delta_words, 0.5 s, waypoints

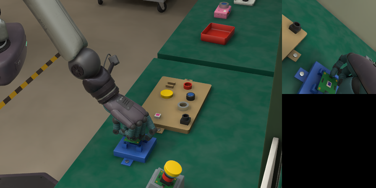R -38 744 946, 0 100 0, 92 0 -38, 23, tips 16 21 107, 17 72 108, 6 45 63, -10 42 56, -22 42 51. Camera 1577, -2 54 84, 100 3 0

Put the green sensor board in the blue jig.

R right 2 down 10 near 1 tipaway 0 close 15t500507498i501492497m500500500r499499501l500500500
